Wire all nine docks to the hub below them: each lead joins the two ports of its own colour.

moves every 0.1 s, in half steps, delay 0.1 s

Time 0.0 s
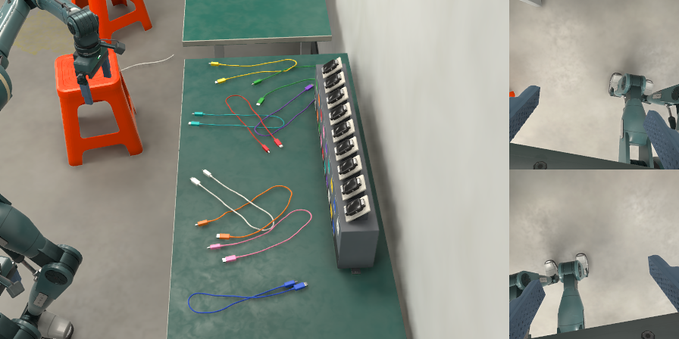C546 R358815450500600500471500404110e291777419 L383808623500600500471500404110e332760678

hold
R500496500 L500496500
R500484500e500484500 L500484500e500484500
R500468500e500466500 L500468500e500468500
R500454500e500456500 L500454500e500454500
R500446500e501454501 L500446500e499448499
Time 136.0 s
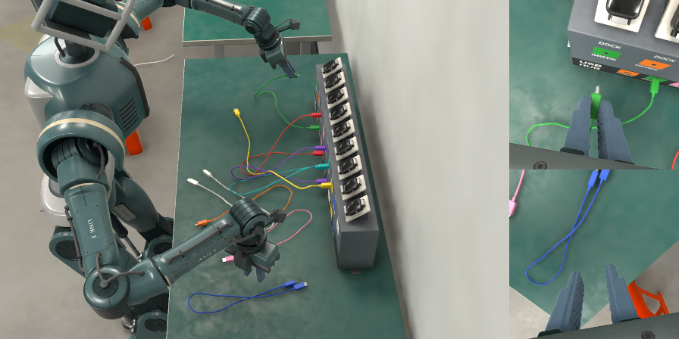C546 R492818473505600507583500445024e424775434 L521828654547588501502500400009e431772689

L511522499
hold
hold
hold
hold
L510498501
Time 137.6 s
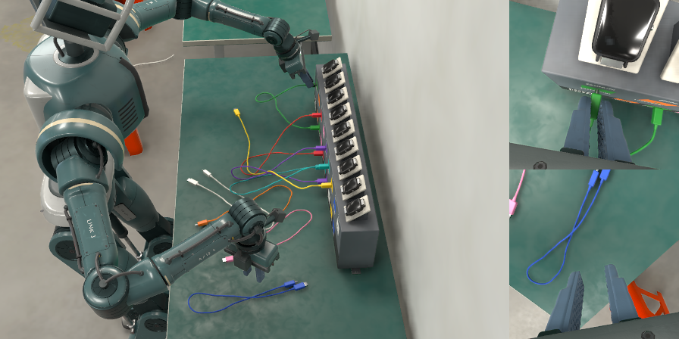C546 R492818473505600507583500445024e424775434 L534832654547588500502499400009e440776682

L533500500500500492500
L530500500
L527500500
L516500501500502494500e501492501
L503500500500502497500
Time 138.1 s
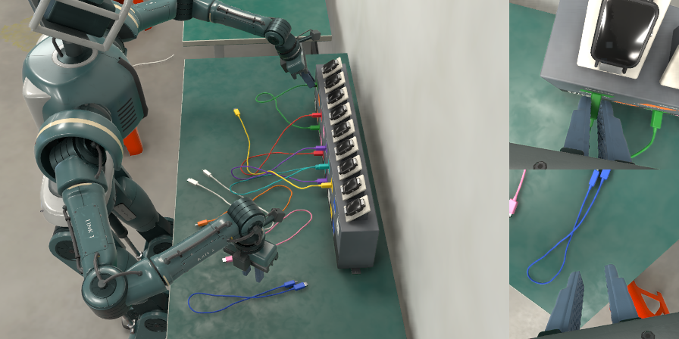C546 R492818473505600507583500445024e424775434 L535832654547588501502499400009e440775682

L501498499500502500500
hold
hold
L503500497500500497511
hold
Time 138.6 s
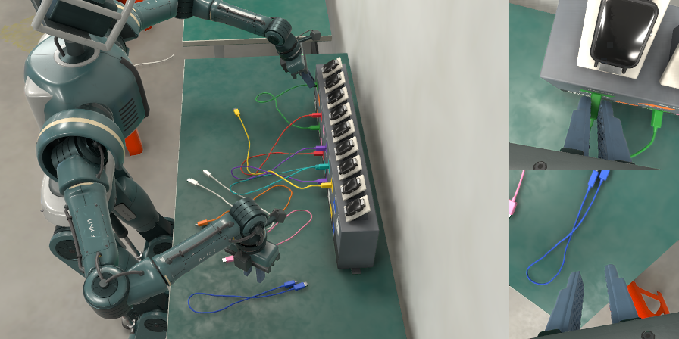C546 R492818473505600507583500445024e424775434 L535832654547588501502500400012e440774682

L501500499
hold
L499498501
L492486500
L482472500
L460460499500494500500
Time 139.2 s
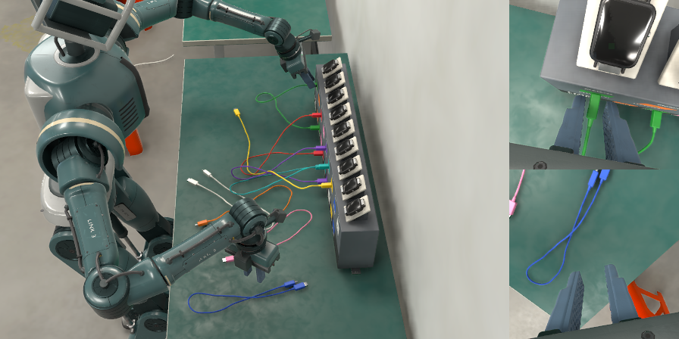C546 R492818473505600507583500445024e424775434 L534830654548588500502499400020e439773684

L436458499500484500504
L416476500500474500500
L408500501499466501500
L406514499499462501500
L409516499501462501500
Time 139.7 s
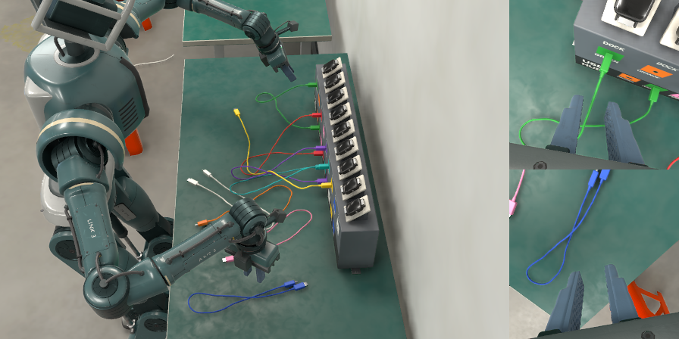C546 R492818473505600507583500445024e424775434 L515824654547588510522499403024e426770691

L412516499501462501500
L416516500500462500500
L425514500500460500500
L432514501500460500500
L438514501499462501500
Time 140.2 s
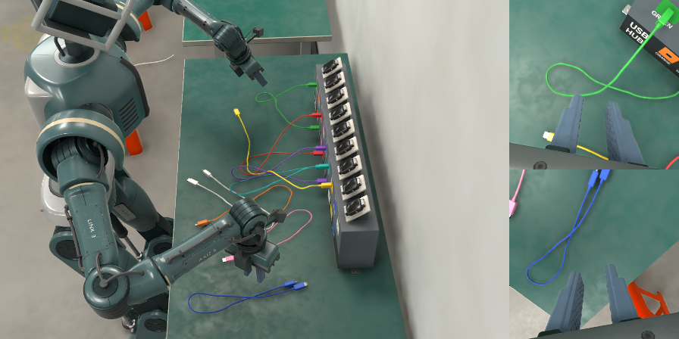C546 R492818473505600507583500445024e424775434 L493828653541588525554499416024e419769693

L441516500499462501500
L446514500500462500500e503506497
L452514500501462501500e508506497
L460514499501462501500
L465514501500462500500
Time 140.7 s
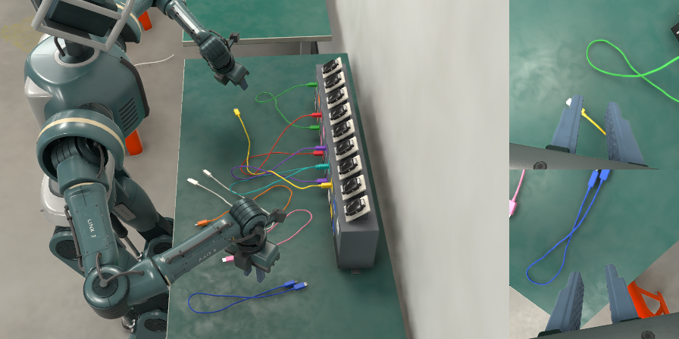C546 R492818473505600507583500445024e424774434 L479831654529588538580500439024e420771693

L470514500500462500500
L476514500500462500500
L483514501500462500500
L489514501500462500500
L494514500499462501500
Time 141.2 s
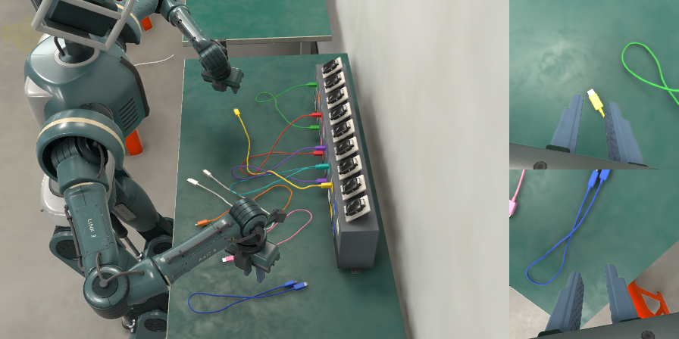C546 R492818473505600507583500445024e424774434 L473835654515588545595499470024e424776690

L497514500499462501500
L503514500500462500500
L511514499500462500500
L517514499500462500500e527512484
L518516500499464499500
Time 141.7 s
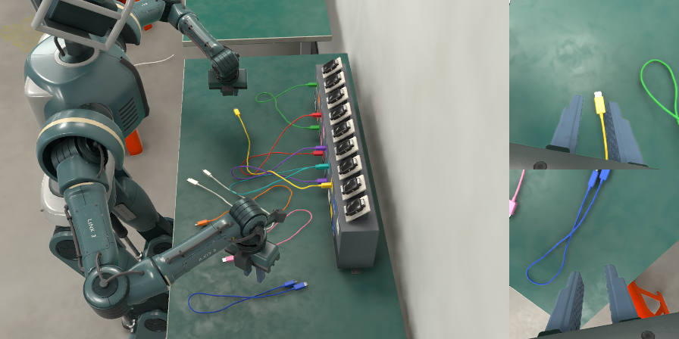C546 R492818473505600507583500445024e424775434 L473839654498588547600500505024e429781686

L518526500499466499500
L517538499500470500500
L510544498500480500500
L504538498
L500522500
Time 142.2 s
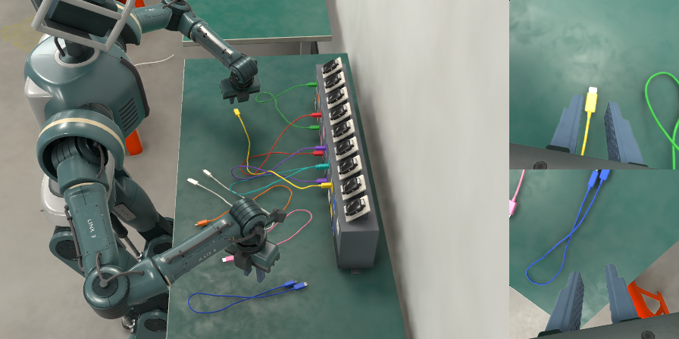C546 R492818473505600507583500445024e424775434 L477847654486589544595500530024e433786682

hold
hold
hold
L500512500500498500500
L499524501500494500500
L499534501501494501500
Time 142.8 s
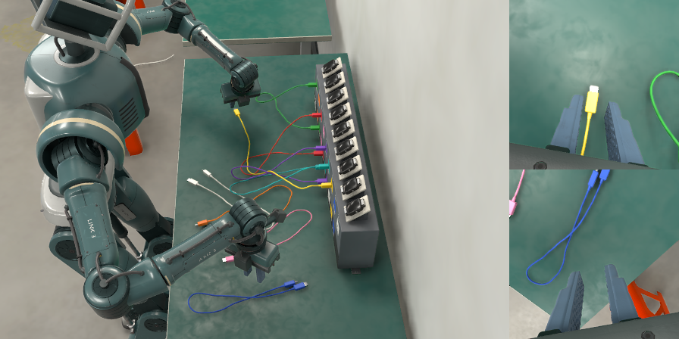C546 R492818473505600507583500445024e424775434 L477851654486589544595500531024e433787681

L501536501
L500532500500498500500
L500524500
L500512500
hold
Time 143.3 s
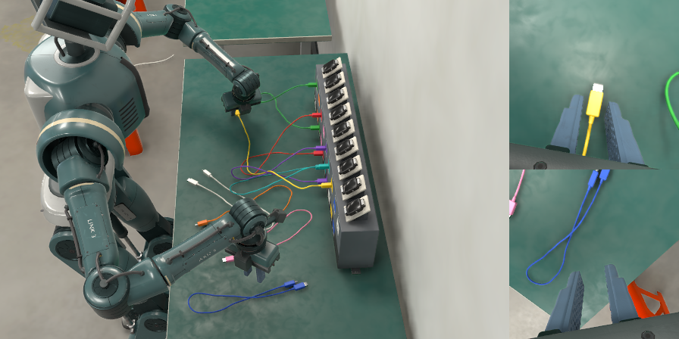C546 R492818473505600507583500445024e424775434 L477858654484588544594500533024e433790680

hold
L500500500500500500476
hold
hold
hold
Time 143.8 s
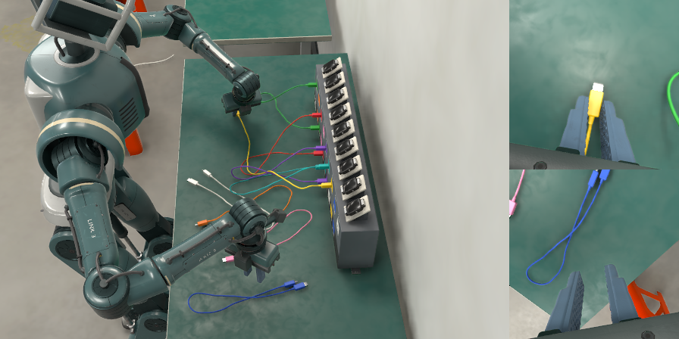C546 R492818473505600507583500445024e424775434 L477859654484588544594500533013e433790680

hold
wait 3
L500484500
L500468494500504500500
L498468472499516499500
L496480448496528499500
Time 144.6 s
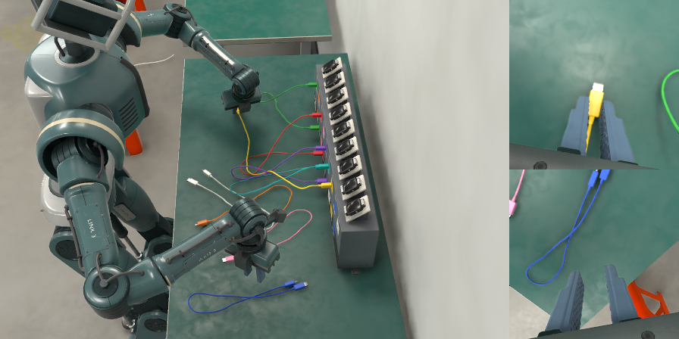C546 R492818473505600507583500445024e424775434 L477854652487589544596500529013e434789680

L493490432494536500500e515504489
L493492430493538499500
L492492428493540499500
L492492428494540500500
L493492427493540502500
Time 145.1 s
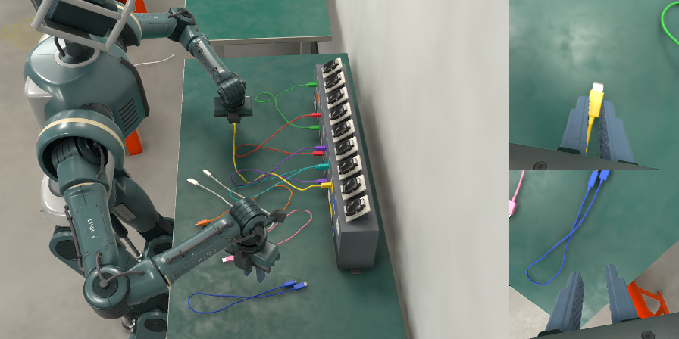C546 R492818473505600507583500445024e424775434 L475851633503591541600500495013e438792676

L493494427493538502500
L493494430493538502500e527508473
L493492430493540502500
L493492430493540502500
L492492425495538503500
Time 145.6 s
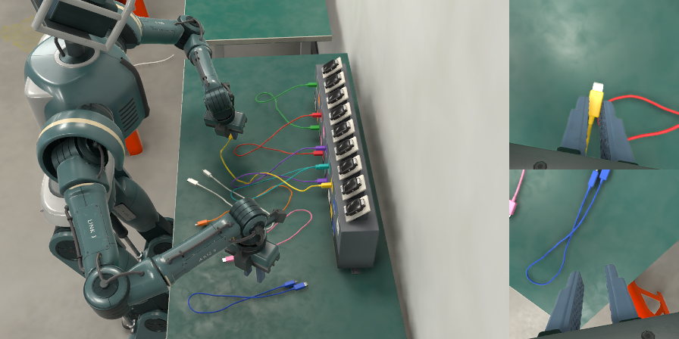C546 R492818473505600507583500445024e424775434 L473849615515594532592499460013e444794669

L490492427495538503500
L492492428495540503500
L493492430495540506500e529500462
L495492428495538506500e532498459
L493492427495538506500
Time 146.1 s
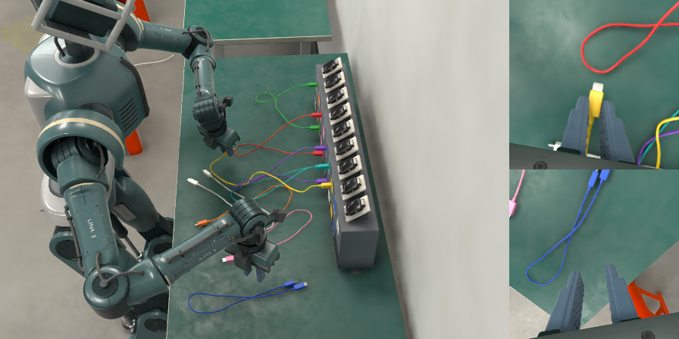C546 R492818473505600507583500445024e424774434 L471847596521595521572500430013e452796658

L492494428496540504500
L492492428496540504500
L492492428495538506500
L492492428496538507500e527494452
L492492428497538506500
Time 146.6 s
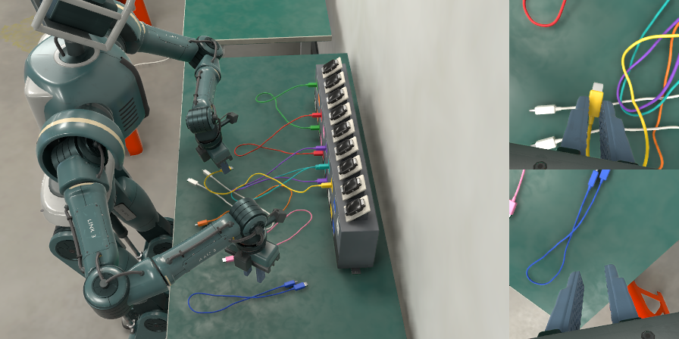C546 R492818473505600507583500445024e424775434 L469845577522597510543500410013e458797646

L492492428497540506500
L492492428497540506500
L492490428499540507500
L492484431499536507500
L493466451499526504500
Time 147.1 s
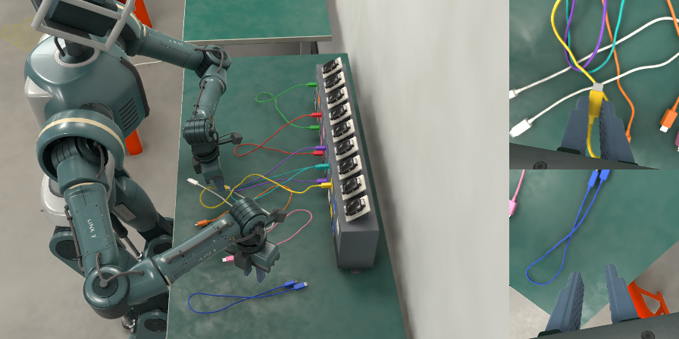C546 R492818473505600507583500445024e424775434 L467842558518598502509500400013e464795632

L503446473499514501500e521470476
L535442485498506496500
L567448485500500492500
L588466485501498487500
L597480485501500484500
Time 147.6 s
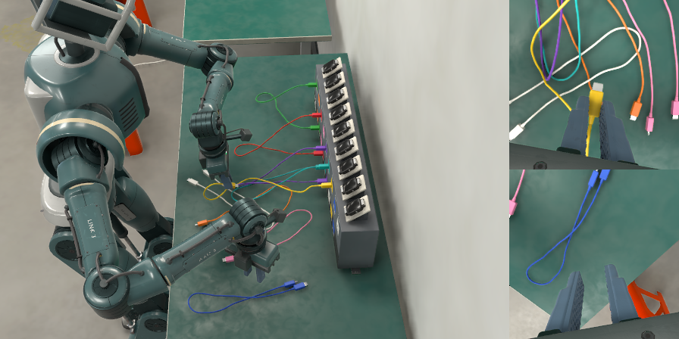C546 R492818473505600507583500445024e424775434 L478830553523597500503500400013e469786627

L591488485501500484500
L586490485501500484500
L594490485499500483500e510474482
L605486482499500483500e512470478
L604486480499500483500e509474475
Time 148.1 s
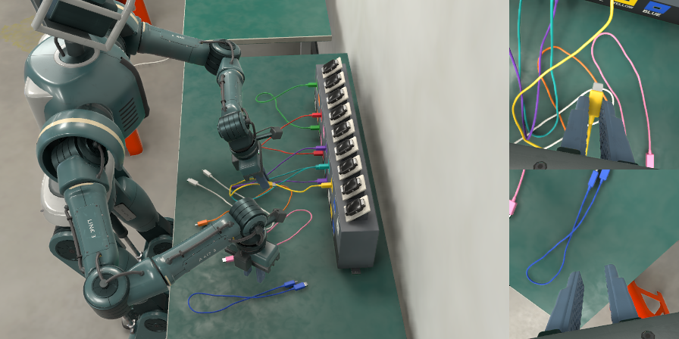C546 R492818473505600507583500445024e424775434 L503827549536593501503500400013e472780622

L591492479498502485500e506484473
L578510482498502485500e501494474
L564532485499502489500
L542556492498500493500
L522572496
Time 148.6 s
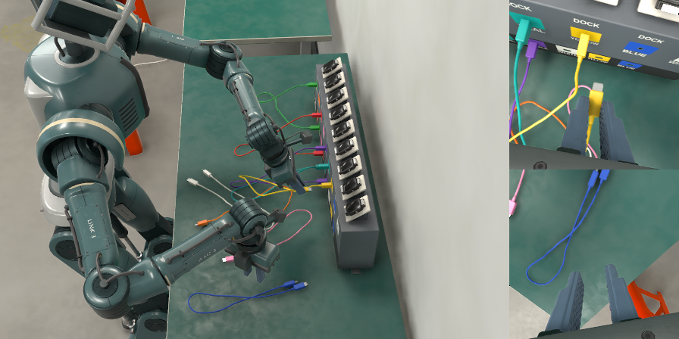C546 R492818473505600507583500445024e424775434 L522832544546589500502499400013e472779615

L511580499
L510578501
L507564501
L504548501
L503526500
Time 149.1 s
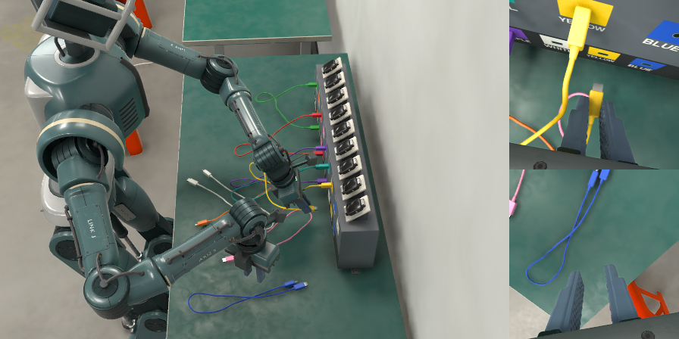C546 R492818473505600507583500445024e424775434 L525849544546589499502498400013e468788612

hold
hold
hold
L510498501
L523498502
L534496501503500500500e503484479
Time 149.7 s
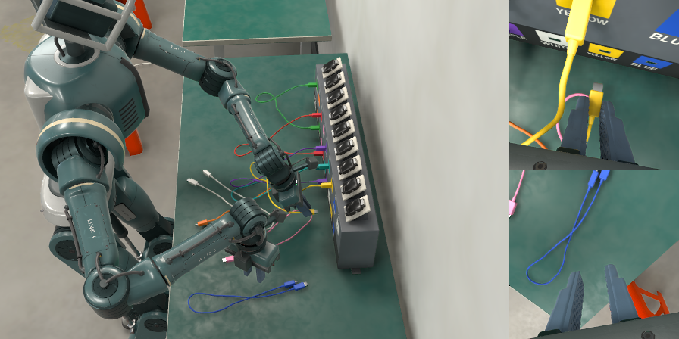C546 R492818473505600507583500445024e424775434 L527851544546589499502498400013e468788610

L538498502e503484476
L533498500500502500500e502490480
L524500500
L517500499
L516500501500500497500
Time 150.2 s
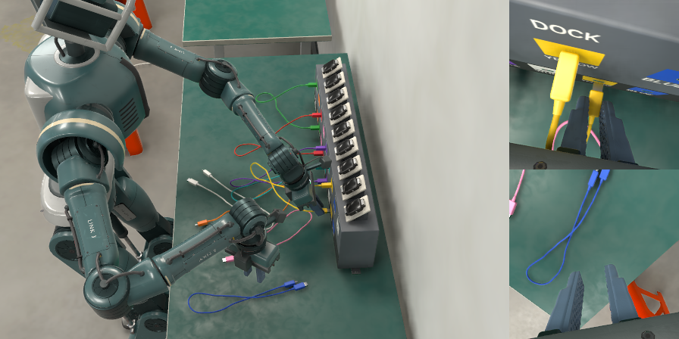C546 R492818473505600507583500445024e424775434 L534850545546589500501499400013e468785605

L520500502
L528498501500500494500
L531498501501500493500
L533498502500500492500
L531498501
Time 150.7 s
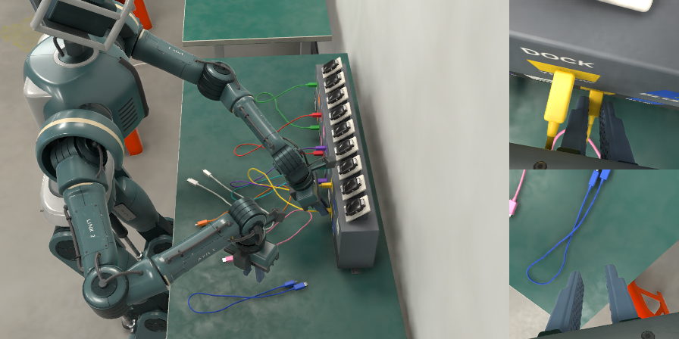C546 R492818473505600507583500445024e424775434 L536851545546589501502500400013e468785603

L528498501
L517498502500500494500
L506498500500500497500
L503498500
hold
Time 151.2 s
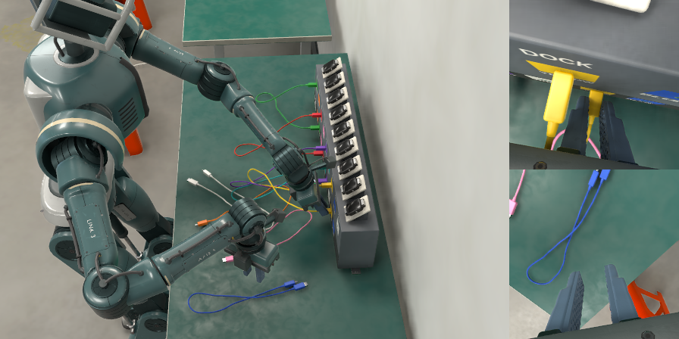C546 R492818473505600507583500445024e424775434 L536851545545589501501500400013e468785604

L504498501499500499500
hold
hold
L503500500500500497511
hold
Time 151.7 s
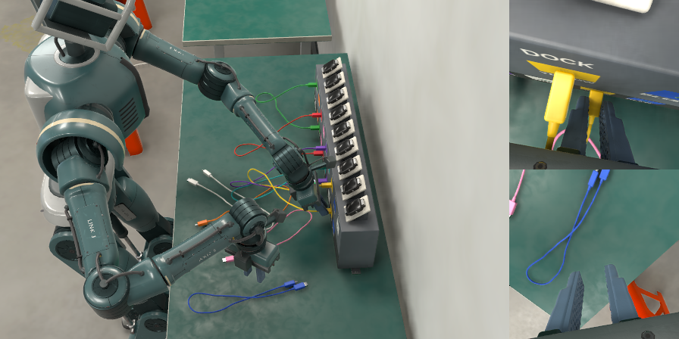C546 R492818473505600507583500445024e424775434 L536851545545589500501499400013e468785604

L503500500
hold
L499498501
L494484500
L486466501
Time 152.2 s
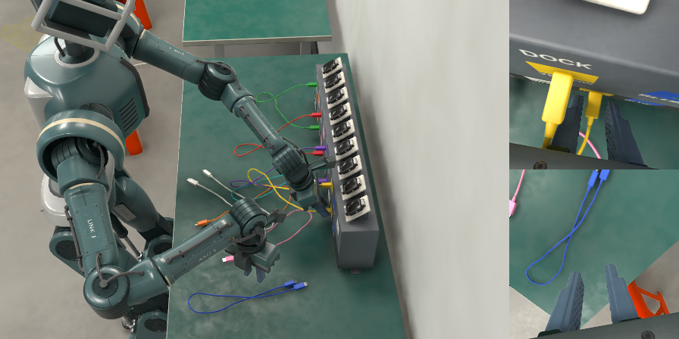C546 R492818473505600507583500445024e424775434 L536850545547589500501499400024e468785605

L473436500e516474536
L462412501e521464543
L455402497500508500500e519460544
L449410494500518503497
L454442491500528503500
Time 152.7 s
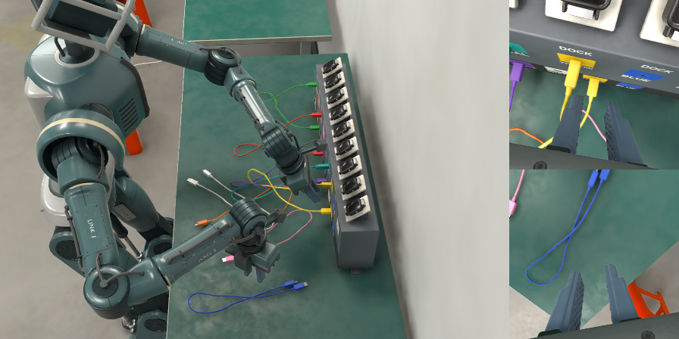C546 R492818473505600507583500445024e424774434 L528830544547588498497499400024e473777615

L463476491501536501500
L470498489500540500500
L472504489500540500500
L471506490501540501500
L470506489501540501500
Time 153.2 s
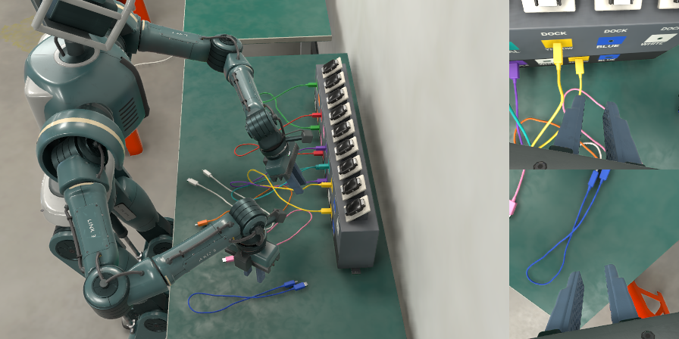C546 R492818473505600507583500445024e424775434 L519825542544588483465499406021e473777624

L472506489500540500500e499498526
L472508489499540501500e499498526
L474506490500540500500
L470508489500542500500
L471510490500540500500
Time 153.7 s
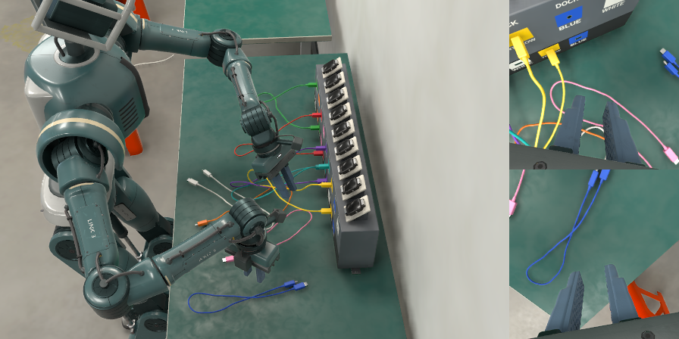C546 R492818473505600507583500445024e424775434 L511827539535588469434500425021e472777629

L471510490500540500500
L471510490501540501500
L471512490501540501500
L472512489499540501500
L471512490499540501500
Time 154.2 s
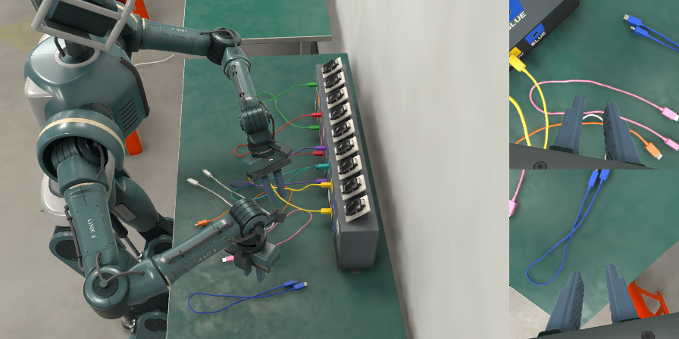C546 R492818473505600507583500445024e424775434 L503830537521589459411500454021e471778632

L471512490500540500500
L471512490500540500500e501496499
L471512490500540500500e501498496
L471512490500540500500
L470512489500542500500
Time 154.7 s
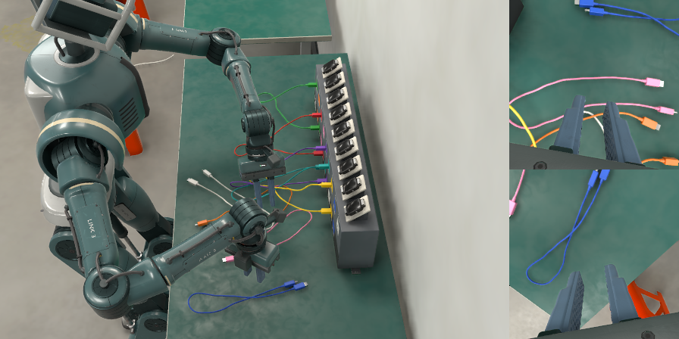C546 R492818473505600507583500445024e424775434 L496833534505588454401500488021e471779631

L471510490500540500500
L473512492500538500500
L473512492500538500500
L475510491500534500500
L480508493500528500500
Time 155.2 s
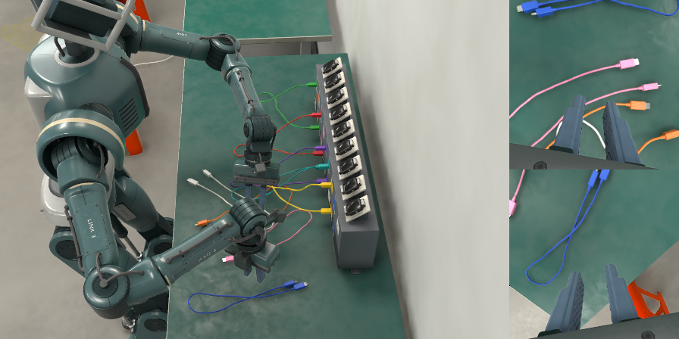C546 R492818473505600507583500445024e424775434 L488836531489588454403500524021e471781627

L477508493500530500500
L473510492501536501500
L471512490500540500500
L471512490500540500500
L470512492500540500500
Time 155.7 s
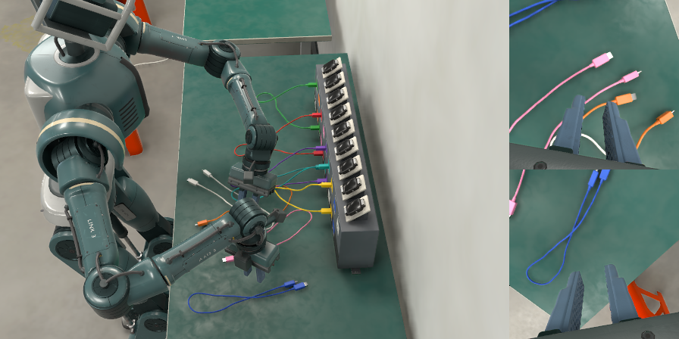C546 R492818473505600507583500445024e424775434 L482838529476588460415500552021e471783621

L468512490500540500500e501498466
L468512490500540500500
L471510490500540500500
L470512492500540500500
L470512492500540500500
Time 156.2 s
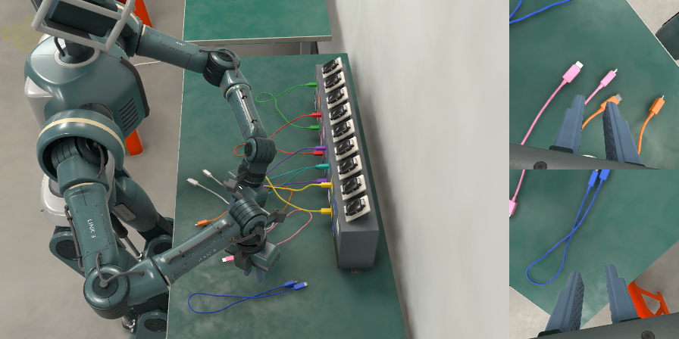C546 R492818473505600507583500445024e424775434 L474841527463588471439500579021e470784612

L468512490499540501500
L470510489499540501500
L471510490500538500500
L473512492500536500500
L478522494500526500500
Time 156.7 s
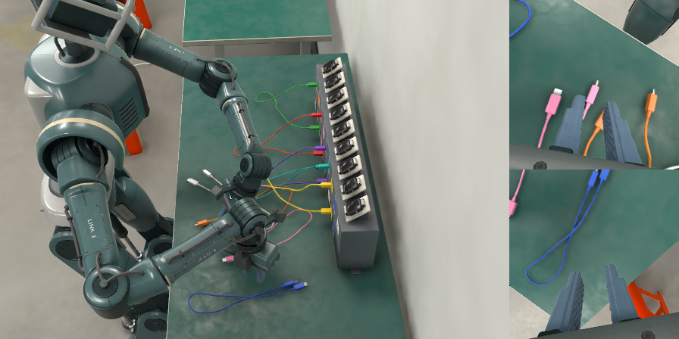C546 R492818473505600507583500445024e424775434 L466844524455588485471501596021e468785602

L490528496500514500500
L497520500
L500508500
L500502500500500500500
hold
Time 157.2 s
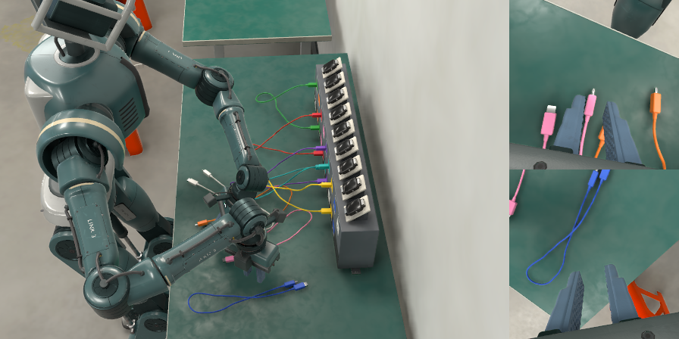C546 R492818473505600507583500445024e424775434 L464849524453588490480501598021e466786599

L500502500
L500512500500502500500
L501524499
L501532499500502500500e492506488
L501536499500502500500
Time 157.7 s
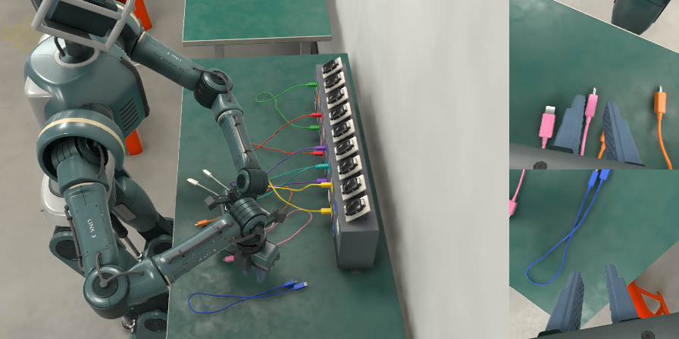C546 R492818473505600507583500445024e424775434 L464853524453588491482501598021e465788598

L500532500
L500524500
L501512501
hold
hold
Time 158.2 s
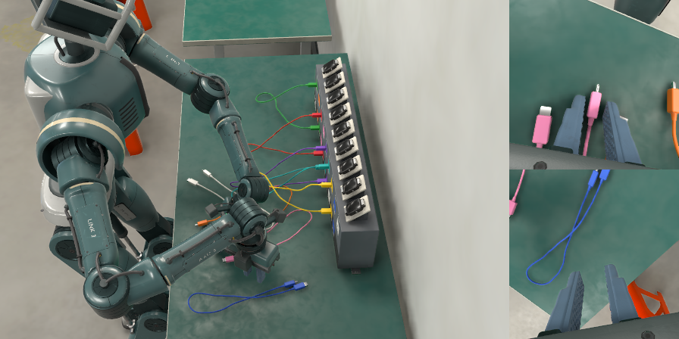C546 R492818473505600507583500445024e424774434 L464858524453588491482501598021e464790596

L500500500500500500479
hold
hold
hold
hold
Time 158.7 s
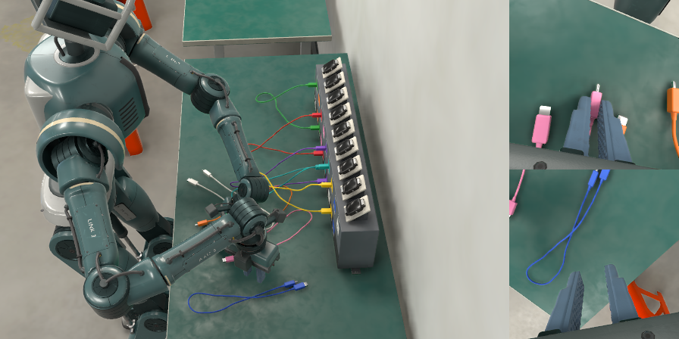C546 R492818473505600507583500445024e424774434 L464858524453588491482501598009e464790596

hold
L500484500
L499468507500498500500
L499466540500484500500
L500476575500470500500
L500482599500462500500e522498643
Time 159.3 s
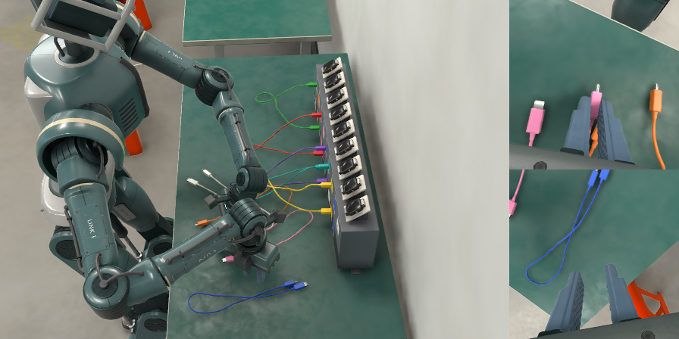C546 R492818473505600507583500445024e424774434 L464852531455588486472501596009e467789609

L499484603501460501500e509492643
L497484602501460501500e493492636
L497484602500460500500e479490634
L496486604500460500500e469486631
L496486604501462501500
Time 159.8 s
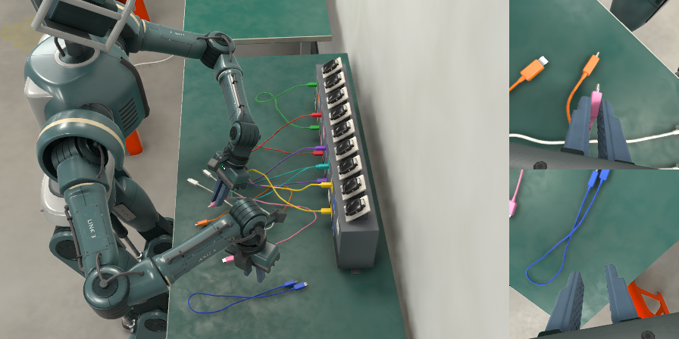C546 R492818473505600507583500445024e424775434 L463848558463588471439501579009e465786646

L497484602501462501500
L497484602500460500500
L497484602500460500500
L498478598500462500500
L501460568501474501500
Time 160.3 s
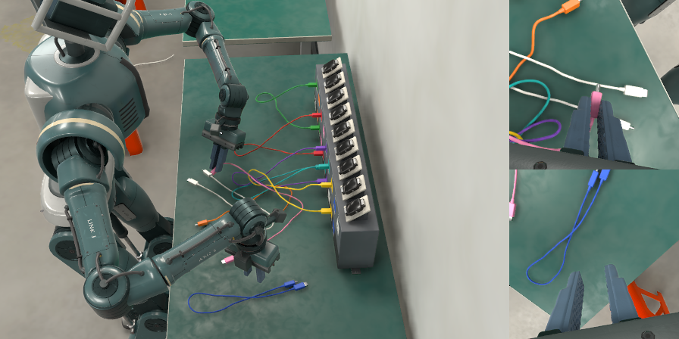C546 R492818473505600507583500445024e424775434 L463843585476588460415501553009e448780675

L502444534501484501500
L512444514501484501500e490466520
L523456507500474500500
L532474507500466500500
L536488508500462500500
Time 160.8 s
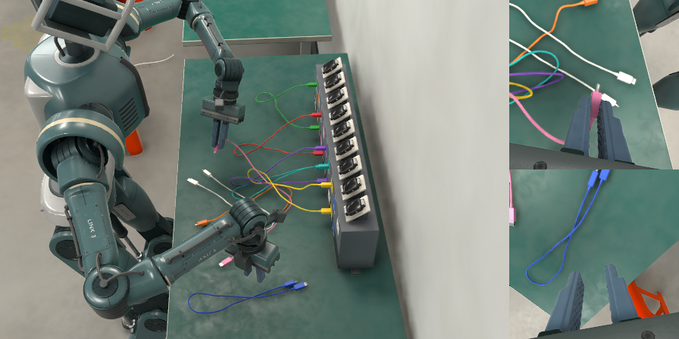C546 R492818473505600507583500445024e424775434 L467832590485588456406500533009e443773681

L537494509500460500500
L537496509499458499500
L537496509499460499500
L536496508500460500500
L537496509500460500500
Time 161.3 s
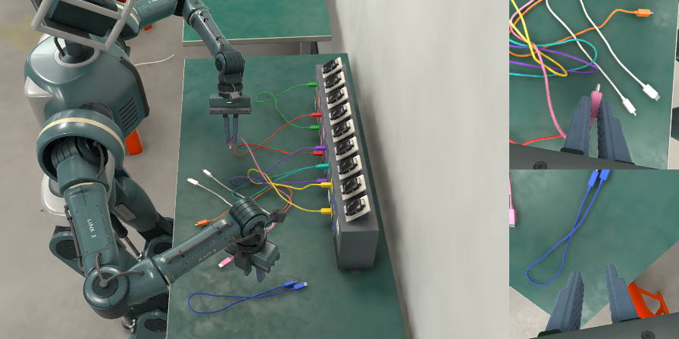C546 R492818473505600507583500445024e424775434 L476830592501588453400500497009e440772683

L536494508500460500500
L532496510500466500500
L526496507501470499500
L526496507501470499500
L529496507500466500500
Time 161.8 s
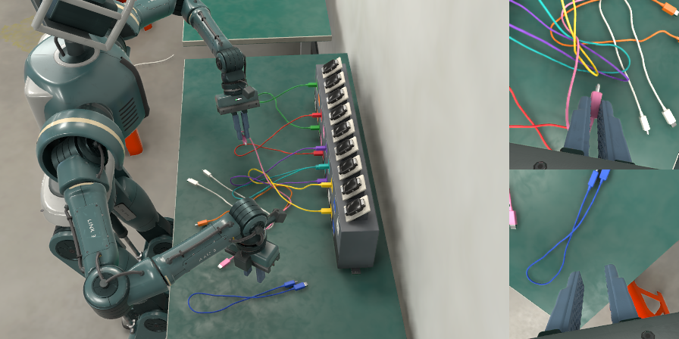C546 R492818473505600507583500445024e424775434 L484829595516588456406500467009e439772684

L533496508500464500500e507494498
L536494508500462500500
L537494509500460500500
L536494511500458500500
L536496511500460500500
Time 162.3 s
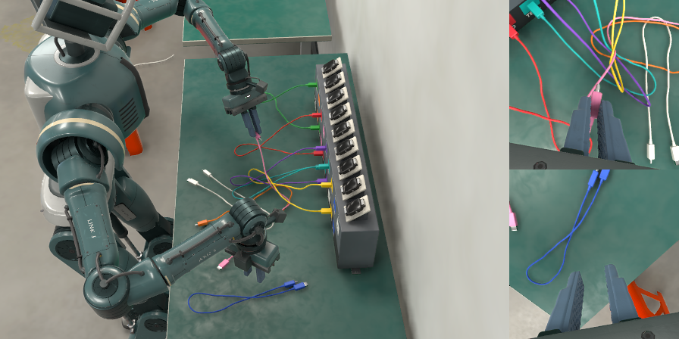C546 R492818473505600507583500445024e424775434 L493828597530588464423500436009e441772682

L536494508501460499500
L536494508501460499500
L535494509499460499500
L536496511499460499500
L535496509500460500500
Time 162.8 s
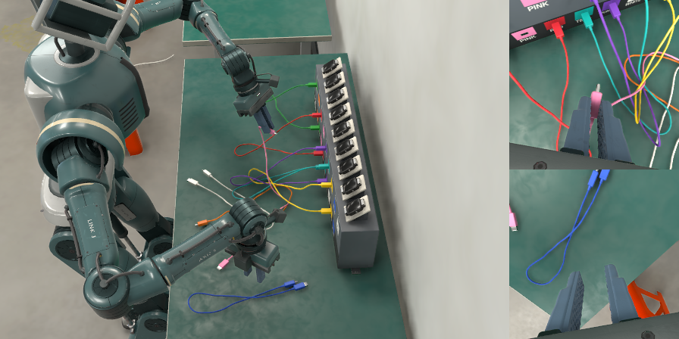C546 R492818473505600507583500445024e424775434 L503827599541588477451500413009e445774679

L534494507500460500500
L534494507500458500500
L533494508500458500500
L534496507500460500500
L537508506499464499500e524508470
